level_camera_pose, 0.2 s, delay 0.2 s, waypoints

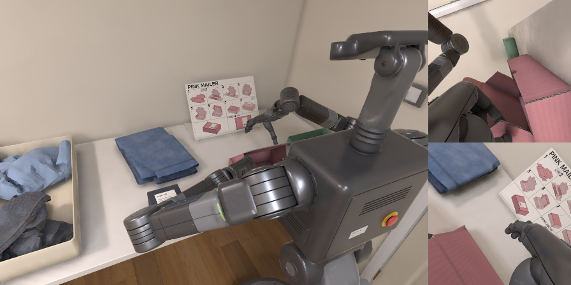R 226 600 915, 7 99 -7, -70 10 71, 96, tips 15 -27 114, 21 121 114, 4 122 115, -13 123 112, -29 118 91. L 157 680 832, 5 33 94, -99 16 0, 4, tips 15 -28 123, 17 -48 123, 6 -45 63, -10 -43 56, -22 -42 51. Base. Camera 791, 3 57 82, 100 -5 0
R557650479507599493430510571096t500500500i500500500m500500500r500500500l500500500 L539670458505533594401516500004t500500500i500500500m500500500r500500500l500500500 B500500500

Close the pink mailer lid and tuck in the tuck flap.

R556650479t500499500r500500499 L538666448503543590403522492040t501521501i498465502m500502510r500502508l500502506
